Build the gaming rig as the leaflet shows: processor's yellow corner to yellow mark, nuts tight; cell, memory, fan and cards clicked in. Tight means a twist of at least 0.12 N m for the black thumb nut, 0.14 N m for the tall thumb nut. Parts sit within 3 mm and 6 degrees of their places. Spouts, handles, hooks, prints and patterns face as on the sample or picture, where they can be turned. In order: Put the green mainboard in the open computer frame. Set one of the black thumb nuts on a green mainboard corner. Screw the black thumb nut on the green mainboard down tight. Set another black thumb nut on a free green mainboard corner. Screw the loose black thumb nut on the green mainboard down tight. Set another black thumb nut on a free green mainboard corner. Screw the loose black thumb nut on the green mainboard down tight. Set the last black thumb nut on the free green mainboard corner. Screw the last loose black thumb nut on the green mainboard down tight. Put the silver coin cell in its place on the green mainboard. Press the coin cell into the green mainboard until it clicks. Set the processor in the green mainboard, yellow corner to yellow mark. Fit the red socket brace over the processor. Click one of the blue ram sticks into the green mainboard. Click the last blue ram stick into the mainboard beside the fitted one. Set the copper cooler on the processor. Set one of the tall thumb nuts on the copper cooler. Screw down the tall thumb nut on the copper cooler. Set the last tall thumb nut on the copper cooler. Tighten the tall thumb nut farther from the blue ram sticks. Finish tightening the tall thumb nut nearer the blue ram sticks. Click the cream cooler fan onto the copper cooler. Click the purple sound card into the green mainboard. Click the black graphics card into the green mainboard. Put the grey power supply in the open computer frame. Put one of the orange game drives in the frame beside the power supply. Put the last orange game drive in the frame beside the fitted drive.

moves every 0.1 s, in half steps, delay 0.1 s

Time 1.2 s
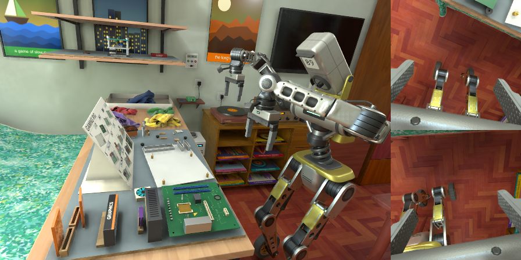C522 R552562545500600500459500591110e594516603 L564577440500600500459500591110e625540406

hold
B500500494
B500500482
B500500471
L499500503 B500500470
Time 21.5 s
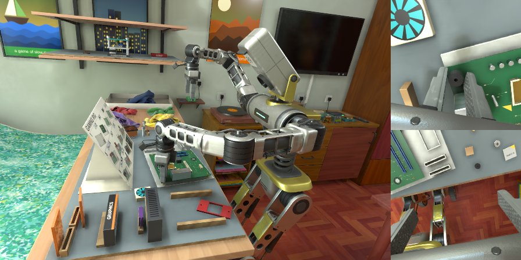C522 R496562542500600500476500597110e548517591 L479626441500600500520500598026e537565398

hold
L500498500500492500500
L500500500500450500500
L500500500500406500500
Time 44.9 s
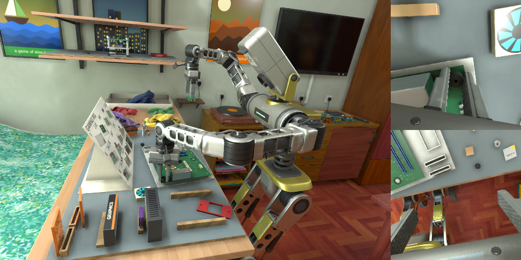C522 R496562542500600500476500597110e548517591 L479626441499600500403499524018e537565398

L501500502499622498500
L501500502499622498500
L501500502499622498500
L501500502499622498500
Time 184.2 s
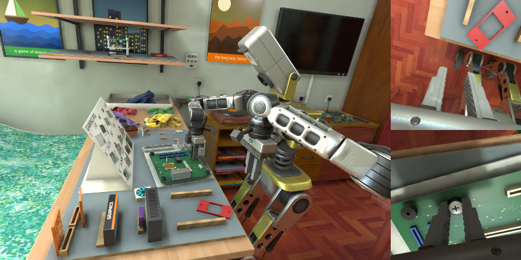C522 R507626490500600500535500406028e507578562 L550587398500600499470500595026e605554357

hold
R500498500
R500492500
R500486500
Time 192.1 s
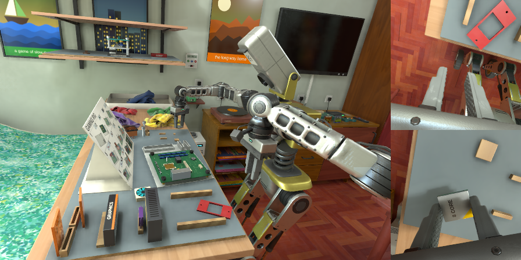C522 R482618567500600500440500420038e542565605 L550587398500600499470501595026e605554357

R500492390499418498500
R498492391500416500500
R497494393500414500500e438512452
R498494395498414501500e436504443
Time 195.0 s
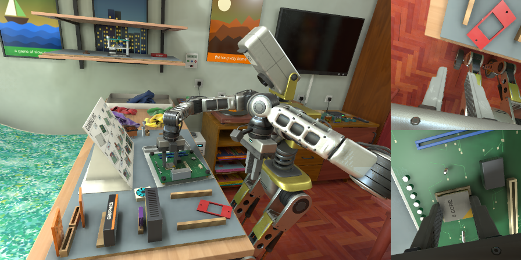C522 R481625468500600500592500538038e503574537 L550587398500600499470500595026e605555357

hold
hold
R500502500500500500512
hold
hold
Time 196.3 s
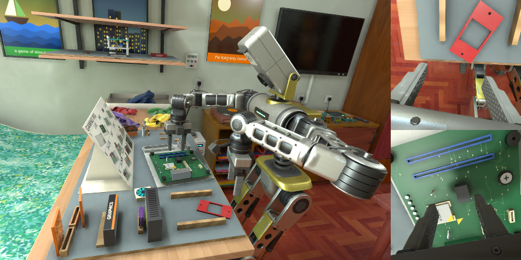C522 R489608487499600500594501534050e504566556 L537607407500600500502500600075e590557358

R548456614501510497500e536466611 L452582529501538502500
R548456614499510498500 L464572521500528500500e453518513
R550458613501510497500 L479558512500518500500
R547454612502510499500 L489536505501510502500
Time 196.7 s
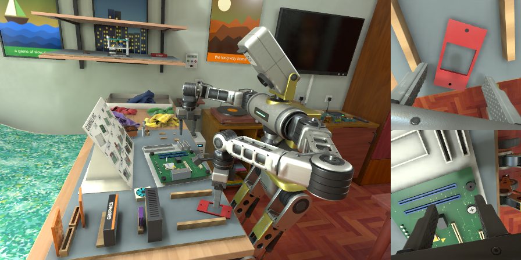C522 R499599511500600500596500527050e514560580 L529623411500600500524500597075e579560361

R548456614502508499500 L498518501
R546458609501508497500
R543462599501506497500 L500500500
R537468584500504500500
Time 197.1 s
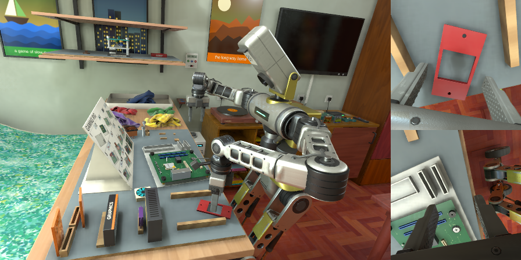C522 R509590534500600500598500522050e531558598 L528625412500600500525500597075e579561361

R528476566500504500500 L500500500
R517484543
hold
R502498504
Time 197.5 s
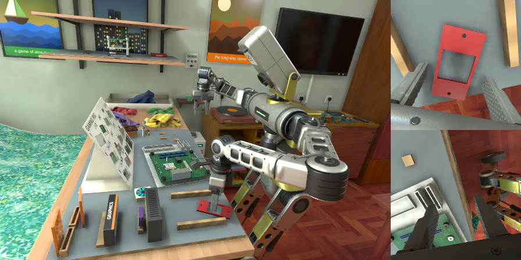C522 R513586543500600500598501520050e541558605 L528625412500600500525500597075e579562361

R500500500
hold
L500508500
L498524501
L500534500
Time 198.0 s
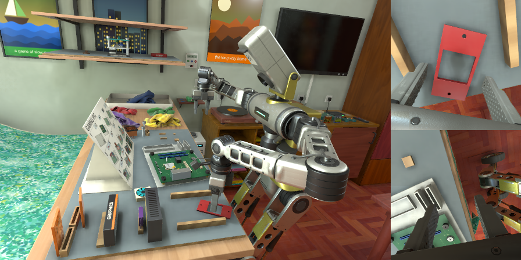C522 R513586543500600500598500520050e541558605 L528626412500600500525500597075e579562361

L500534500
L500524500
hold
L500502500
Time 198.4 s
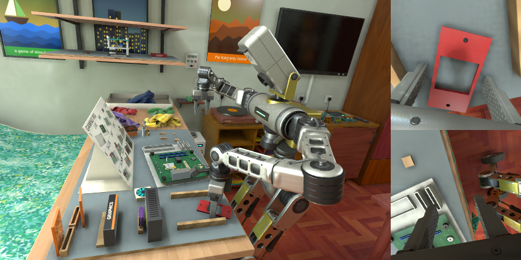C522 R513586543500600500598500520050e541558605 L528632412500600500525500597075e578564361

L500500500500500500460
L500500500500500500460
L500500500500500500460
L500500500500500500490
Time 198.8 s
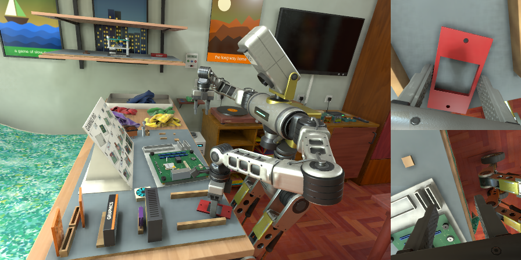C522 R513586543500600500598500520050e541558605 L528632412500600500525500597059e578564361

L500500500500500500490
L500500500500500500490
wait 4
L497470503500490500500
L492442510500476500500
L474428530500456500500
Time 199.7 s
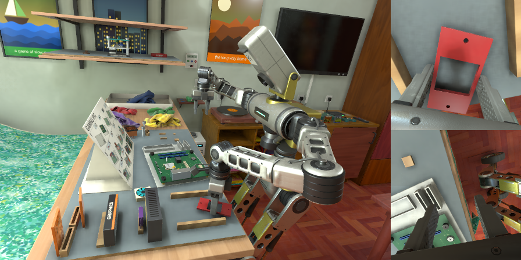C522 R513586543500600500598500520050e541558605 L527626413500600500517500599058e578562361

L457430551500438500500
L444444565500426500500e420468541
L440462572500420500500
R500500500 L439476574500416500500
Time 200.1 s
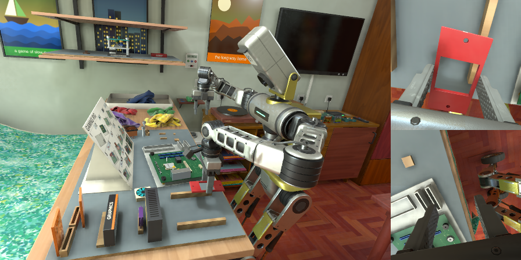C522 R513586543500600500598500520050e541559604 L517614425500600500466500594058e562557369

L439484574500414500500
L440490572500414500500
L440492572501412502500
L439494572501412502500
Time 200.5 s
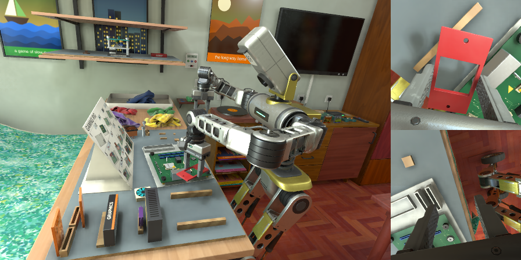C522 R513586543500600500598500520050e541558604 L504612441500600500417501555058e547555383

L439496574501414502500
L438498575501416502500
L436500576501420502500
L438510575501428502500
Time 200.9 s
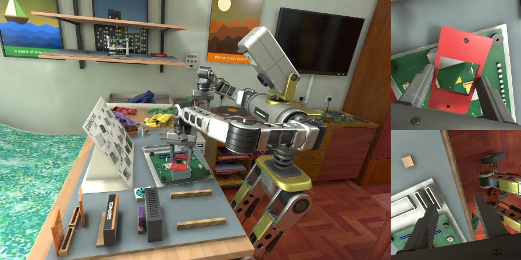C522 R513586543500600500598500520050e541558604 L490611457500600500400500496058e535555401

L445522567500440500500
L461534544500456500500
L479540521499472503500
L492528506
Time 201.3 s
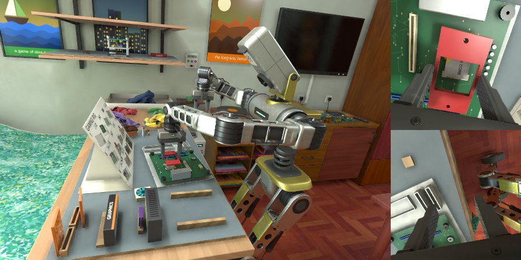C522 R513586543500600500598500520050e541558604 L482617468500600500407500463058e531558415

L496510502501496502500
hold
hold
hold
L502502499
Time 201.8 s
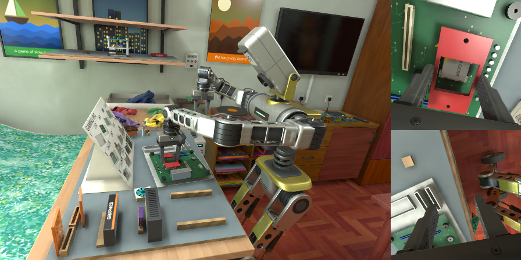C522 R513586543500600500598500520050e541558604 L481619468499600500408499461058e531559415

L502506499
L500510500
L500510500
L500510500
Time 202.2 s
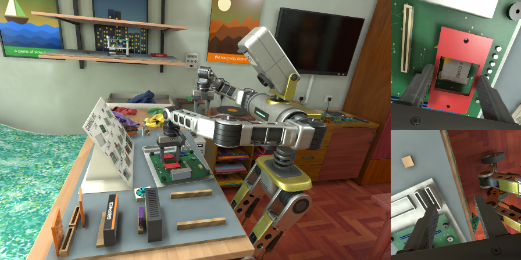C522 R513586543500600500598500520050e541558604 L481620468499600500408499461058e531560415

L500510500
L500510500
L500510500
L500510500
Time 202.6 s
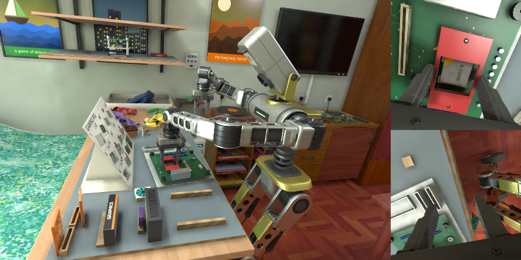C522 R513586543500600500598500520050e541558604 L481623468499600500408499461058e530561415

L500510500
L500510500
L500512500
L500512500
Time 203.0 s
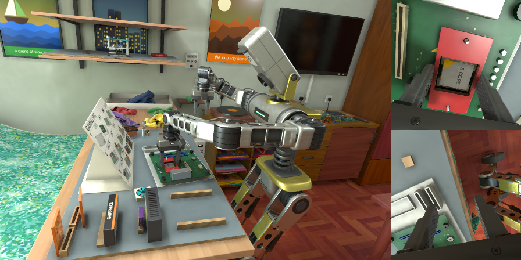C522 R513586543500600500598500520050e541558604 L481625468499600500408499461058e530562415

L500510500
hold
hold
L500502500500500500512
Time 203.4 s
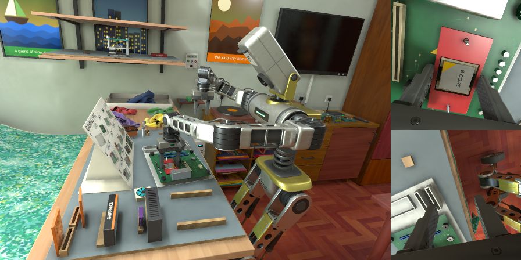C522 R513586543500600500598500520050e541558604 L481626468499600500408500461058e530563415

hold
L500502500
hold
L505486496
L512460488500498500500
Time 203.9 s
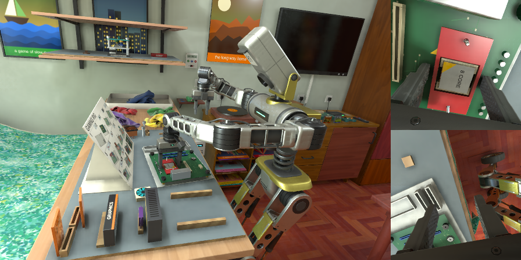C522 R513586543500600500598500520050e541558604 L482626468500600500408500461070e531563415

L529442467500496500500
L556442441500494500500e529456419
L576450421500494500500
L585456412500492500500
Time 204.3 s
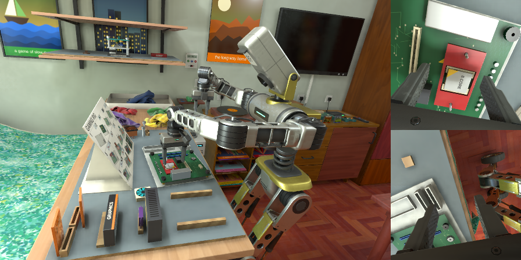C522 R513586543500600500598500520050e541558605 L490615459499600500409499458070e536554399

L587458411501492497500
L587458411501490497500
L587460411499490498500
L587460411499490498500
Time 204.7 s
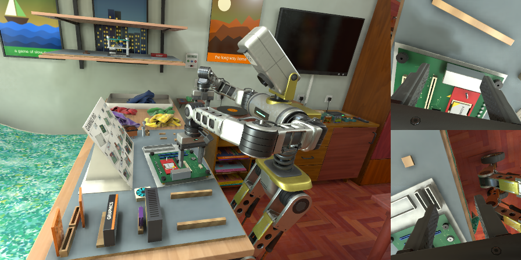C522 R513586543500600500598500520050e541558605 L508606440499600501412499452070e552550378

L586458410499490498500
L588458409499490498500
L589458411499490498500
L587460411499490498500e621500453
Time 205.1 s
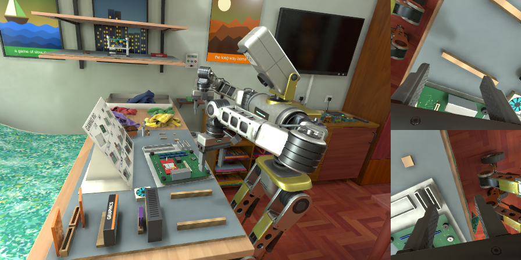C522 R513586543500600500598500520050e541558605 L529596419499600500416499445070e576550363

L581462414499492498500
L576464421499494498500
L566470432499496498500
L551476448
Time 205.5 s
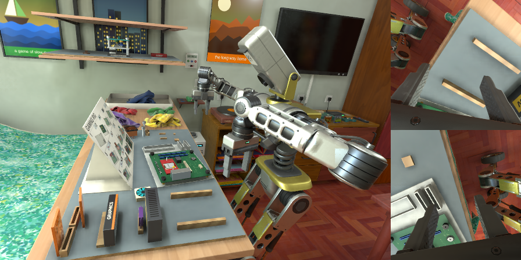C522 R513586543500600500598500520050e541558605 L544589404499600500419499441070e599553357

L531484466499498498500
L513494485
L503498497
hold
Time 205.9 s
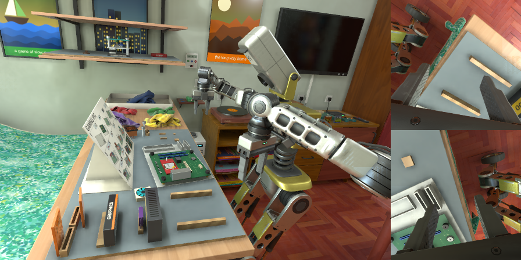C522 R513586543500600500598500520050e541558605 L550587398500600500420500441070e605554357

hold
B500500502
B500500506
B500500512
B500500520
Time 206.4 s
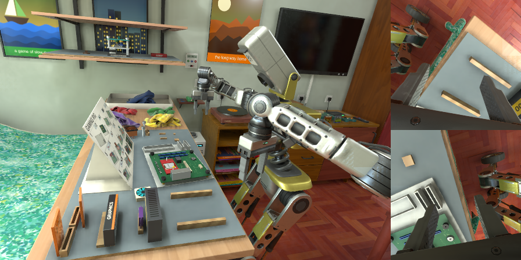C522 R513586542500600500598500521050e539558603 L551586397500600500420500440070e607554357

B500500527
R499500498 L502500499 B500500533
B500500539
B500500546
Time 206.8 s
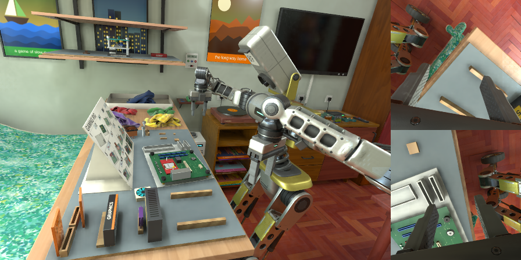C522 R508586534500600500596500530050e528558597 L559586393500600500426500433070e620554358

B500500552
B500500557
B500500561
L502500499 B500500566
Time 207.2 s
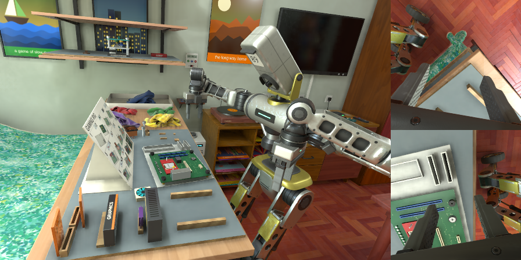C522 R502586519500600500590500544050e511558583 L575586387500600500437500422070e641554363

B500500570
R499500498 B500500574
B500500578
B500500580
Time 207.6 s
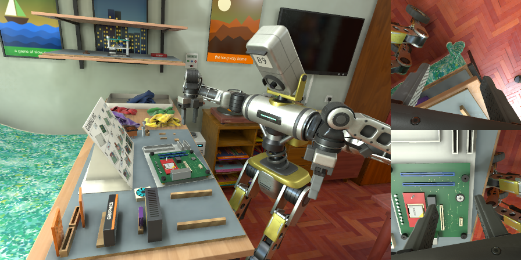C522 R498586497500600500578500562050e492558560 L597586384500600500455500411070e668554375

B500500582
R500500500500498500500 B500500584
B500500585
B500500585
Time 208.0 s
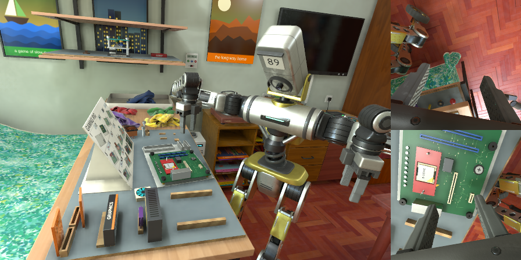C522 R499586471500600500560500580050e478558531 L623586386500600500479500402070e694554395

B500500585
B500500585
B500500584
B500500582
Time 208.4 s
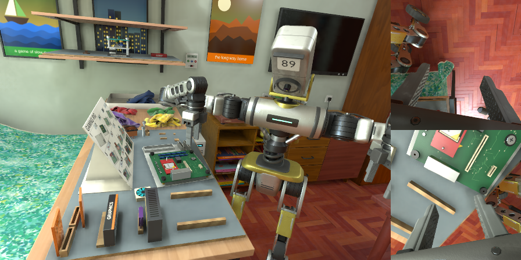C522 R507586445500600500537500593050e471558498 L648586394500600500504500400070e715554421

R501500502 B500500580
B500500577
B500500573
B500500570
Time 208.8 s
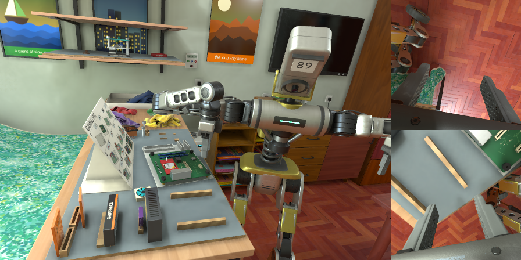C522 R520587424500600500514500599050e472558467 L669586408500600500528500404070e727554449

B500500566
B500500561
B500500555
B500500550
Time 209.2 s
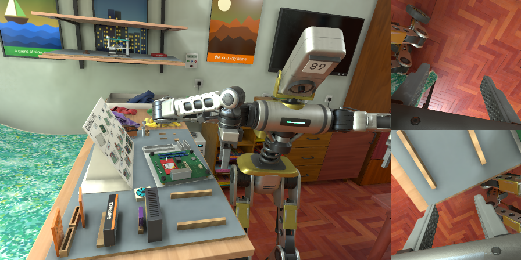C522 R534586410500600500495500600050e478558444 L683586422500600500546500411070e732554473

L499500498 B500500544
B500500538
R498500501500502500500 B500500532
B500500526
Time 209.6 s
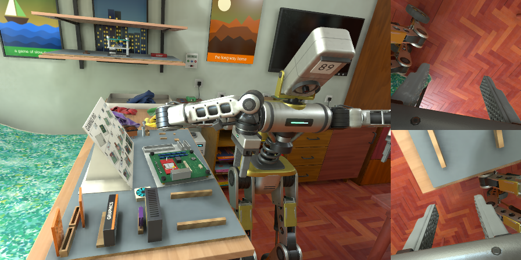C522 R544586402500600500483500598050e484558430 L691586433500600500556500417070e733554488

B500500519
B500500512
R498500501 L499500498
hold
